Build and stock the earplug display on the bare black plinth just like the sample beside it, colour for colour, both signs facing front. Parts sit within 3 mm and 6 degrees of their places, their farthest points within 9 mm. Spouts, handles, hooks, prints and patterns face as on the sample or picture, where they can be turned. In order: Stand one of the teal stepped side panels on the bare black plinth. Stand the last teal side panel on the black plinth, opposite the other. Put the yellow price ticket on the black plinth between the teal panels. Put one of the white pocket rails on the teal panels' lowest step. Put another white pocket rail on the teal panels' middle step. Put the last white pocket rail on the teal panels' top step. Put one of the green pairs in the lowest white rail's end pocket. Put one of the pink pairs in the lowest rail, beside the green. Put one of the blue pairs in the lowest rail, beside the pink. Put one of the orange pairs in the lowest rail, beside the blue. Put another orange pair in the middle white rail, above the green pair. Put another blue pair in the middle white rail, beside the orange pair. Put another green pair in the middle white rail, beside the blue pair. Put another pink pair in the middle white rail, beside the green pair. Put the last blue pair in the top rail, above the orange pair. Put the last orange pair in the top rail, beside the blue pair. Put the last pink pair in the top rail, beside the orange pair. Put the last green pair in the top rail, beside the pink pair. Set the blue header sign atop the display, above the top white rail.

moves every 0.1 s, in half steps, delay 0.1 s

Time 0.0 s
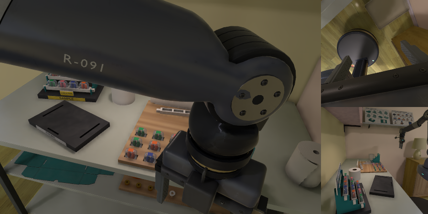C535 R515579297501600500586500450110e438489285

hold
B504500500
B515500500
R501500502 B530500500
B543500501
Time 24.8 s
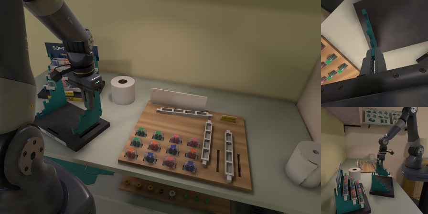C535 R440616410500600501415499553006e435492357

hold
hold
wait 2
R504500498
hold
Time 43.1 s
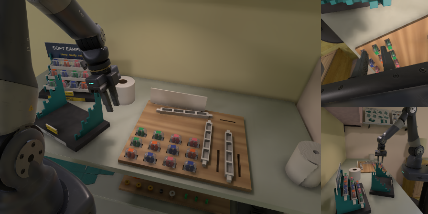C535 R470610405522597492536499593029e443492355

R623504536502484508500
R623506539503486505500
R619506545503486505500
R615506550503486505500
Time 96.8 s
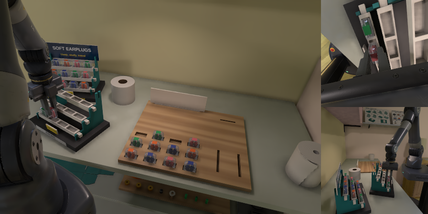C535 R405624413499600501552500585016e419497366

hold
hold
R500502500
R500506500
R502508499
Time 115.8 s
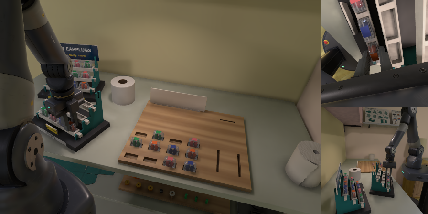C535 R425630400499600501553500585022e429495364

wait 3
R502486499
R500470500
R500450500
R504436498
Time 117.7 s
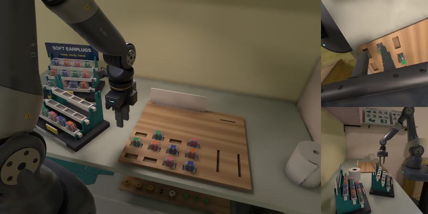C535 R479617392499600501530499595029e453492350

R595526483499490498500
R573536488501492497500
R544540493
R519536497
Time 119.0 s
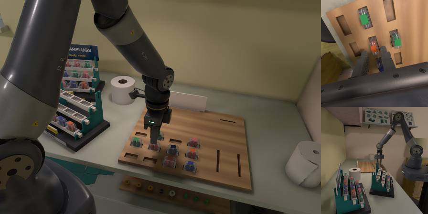C535 R499631389500600501523499597029e469501358

R499528498
R499524498500500500497
R500516500
R500508500500500500497
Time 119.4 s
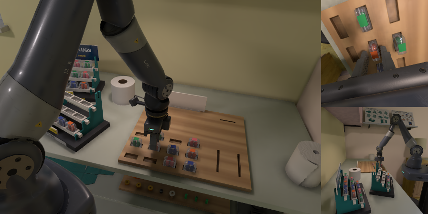C535 R499637389500600500523500597026e472504361

hold
R499500498502500499497
hold
R499498498500500500497
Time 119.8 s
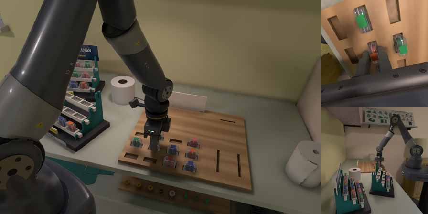C535 R499637389500600501523499597020e472504361

hold
R500500500500500500497
hold
hold
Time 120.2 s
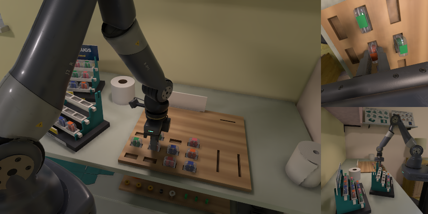C535 R499637389500600501523499597016e472504361

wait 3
R500486500
R500468500
R497446499
R490430503
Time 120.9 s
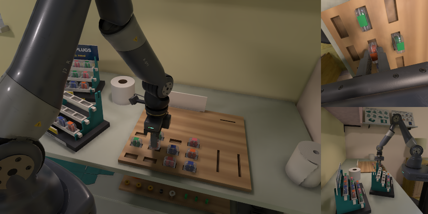C535 R499631389500600501523499597016e468500357

R466428513500502500500
R438436524500504500500
R413446533500506500500
R398454538500508500500
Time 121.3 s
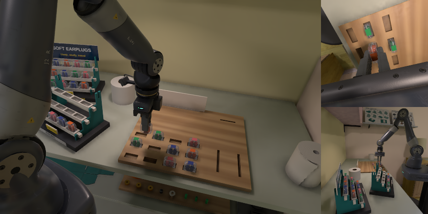C535 R486616394501600501526499597016e454493351

R393458541500510500500
R387456544501512502500
R389456543499512503500
R387458544499512503500
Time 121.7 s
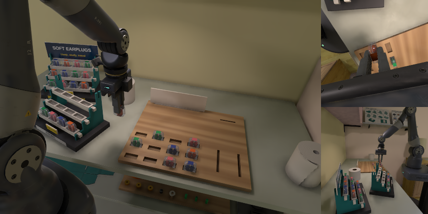C535 R462607403501600501534499594016e441489347

R389462543501512502500
R389466543501514502500
R386480545501514502500
R382496547501512502500
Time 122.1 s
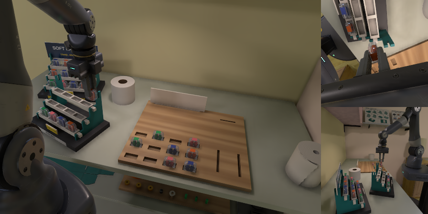C535 R437600413501600501543499590016e433488348

R380506548501512502500
R382512547501512502500
R389516543501510502500
R399522540501508502500
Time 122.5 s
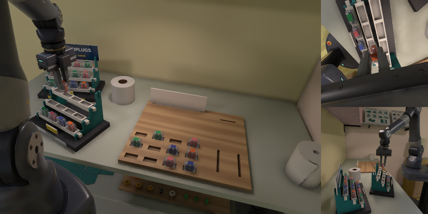C535 R411602423500600501550499586016e424492357

R427540530
R457556516501502502500
R480558509
R496544502
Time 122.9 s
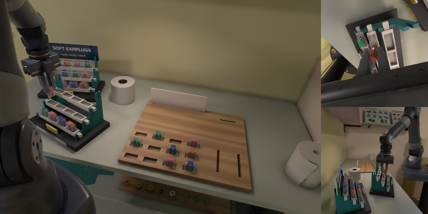C535 R400612427500600501552499585016e418498367

R501524497
hold
hold
hold
hold
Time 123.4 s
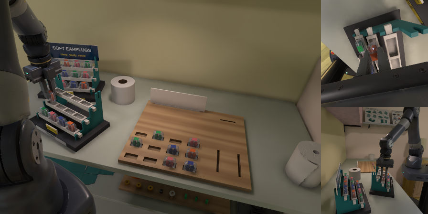C535 R400615427500600501552499585016e417499368

hold
R502498499
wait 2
R500502500
R500506500
R500510500
R501512497
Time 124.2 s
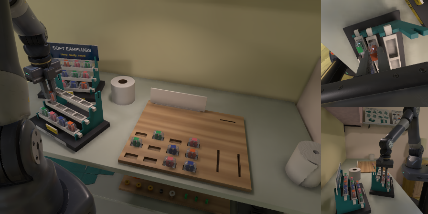C535 R400617428500600501552499585016e417500369

R501512497
R501512497
R502514499
R502512499
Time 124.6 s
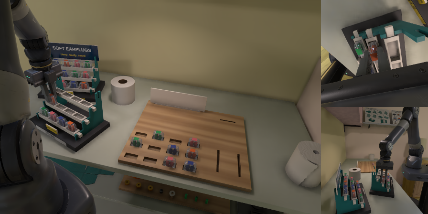C535 R400620427500600501552499585016e417501371

R501506497
hold
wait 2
R502500499500500500506
hold
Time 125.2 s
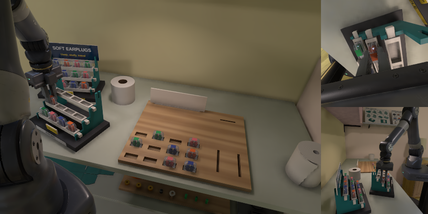C535 R400621427500600501552499585016e416501371

hold
hold
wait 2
R502484499
R502466499
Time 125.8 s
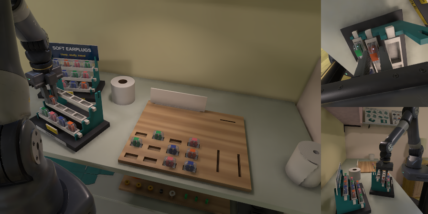C535 R400621427500600501552499585022e417501371

R502444499
R505428497
R520426491
R540436486500498500507
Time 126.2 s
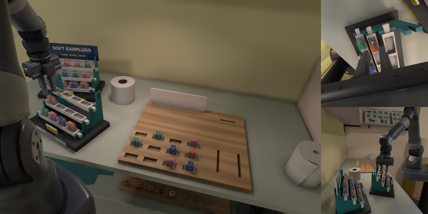C535 R401608427500600501552499585022e420495363

R570456474500496500500
R598474464500494500500
R612484459500492500500
R617488456499492498500
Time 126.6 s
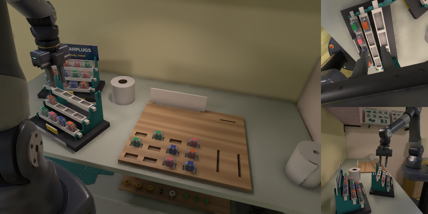C535 R418599421499600502549499587029e428490352

R618496453499490498500
R621504454499490498500
R617516456500490500500
R619526455500488500500
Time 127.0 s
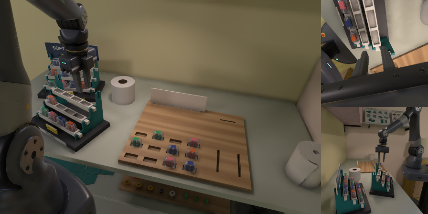C535 R443599412500600501543499590029e436488346

R617530456499488498500
R617534456499488498500
R617536456499488498500
R615534457499488498500
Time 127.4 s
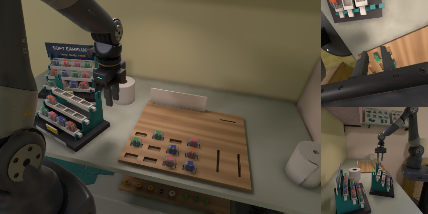C535 R469606402499600501535499594029e445489347

R617534456499488498500
R617534456501490497500
R617534456501492497500
R613534458499492498500
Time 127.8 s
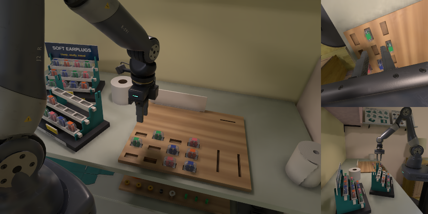C535 R494613393499600501527499596029e459494350

R598542464499494498500
R580548471499496498500
R550548483
R520540491
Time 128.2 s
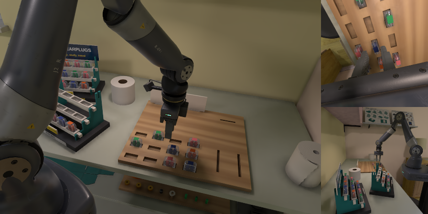C535 R513623386499600501523500597029e473501352

R504524498
R500508500502498499500
hold
R499498498500500500500
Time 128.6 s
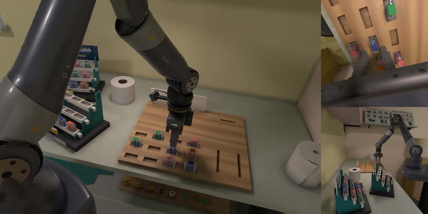C535 R515627385500600501522499597029e475502353

R499500498
R500510500500498500500
R500522500
R499530498500498500500
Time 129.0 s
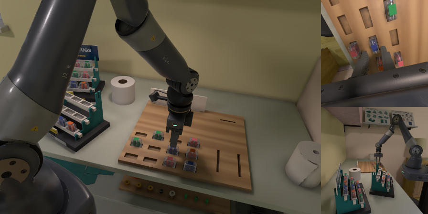C535 R515629385500600501522499598029e476503354

R499532498
R500528500
R499524498500498500497
R499514498500498500496
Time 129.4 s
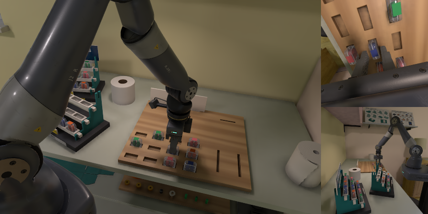C535 R515635385500600501521499598029e479507357

R499508498
R500502500499500498497
hold
R499498498502500499497
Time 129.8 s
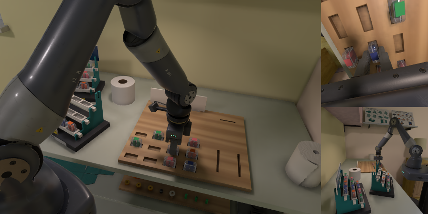C535 R515637385500600500520500598022e480508358

hold
R500500500500500500497
R500500500
R500498500500500500497
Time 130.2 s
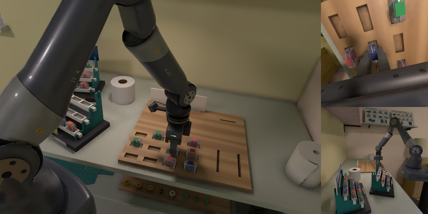C535 R515637385500600501520499598016e480507357

R499484498
R499466498
R497444499500502500496
R490428503500502500509
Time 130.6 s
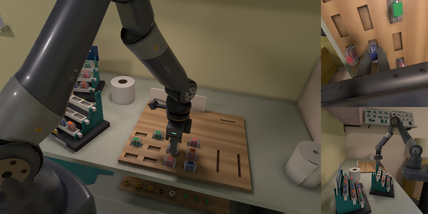C535 R515632385500600501520499598015e476503355

R462432513500502500500
R431442523500504500500
R405454530500506500500
R390464536500508500500
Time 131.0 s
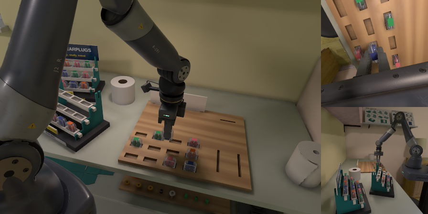C535 R504618389501600501523499597016e462495351

R381466541501512502500
R381466541501512502500
R383466540499512503500
R381466541499514503500
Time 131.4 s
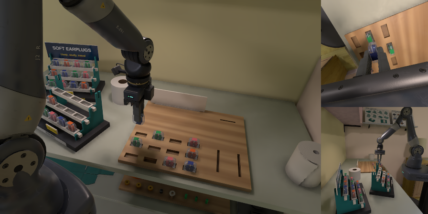C535 R478611398501600501531499595016e447490348

R381468541501514502500
R383468540501514502500
R383468540501514502500
R381474541501514502500
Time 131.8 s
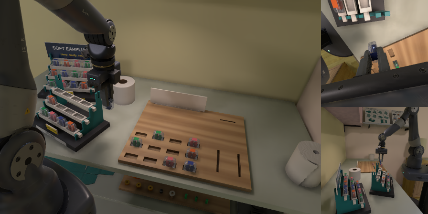C535 R452603406501600501541499591016e437488346

R379486541501512502500
R379500541499512503500
R382510542500510504500
R393520537501508502500
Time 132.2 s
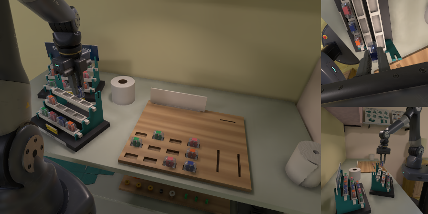C535 R426601415500600500549500587016e429490352

R417542528501506502500
R450560517
R480558509501502502500
R494546501
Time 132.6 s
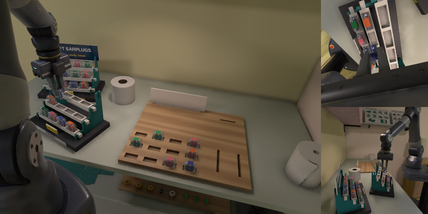C535 R411611421499600500552500585016e423495362

R501524497
R502508499
R502500499
hold
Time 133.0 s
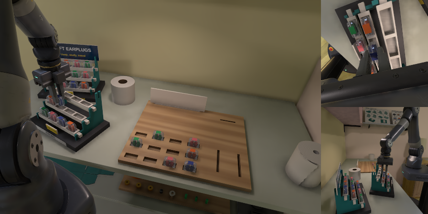C535 R410616421499600501553500585016e422496364

hold
R500502500
R500506500
R500508500
R502508499
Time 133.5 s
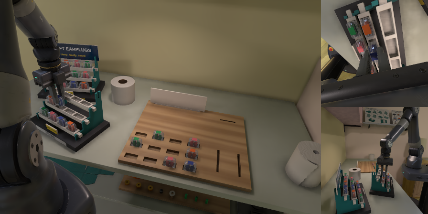C535 R410617421499600501553500585016e422497365

R502512499
R501514497
R501514497
R501510497
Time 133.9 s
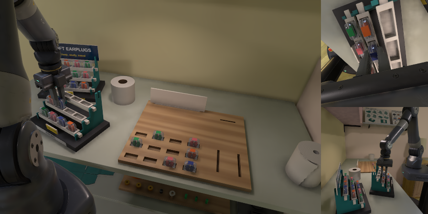C535 R410620421499600501553500585016e422498367

R502506499
hold
hold
hold
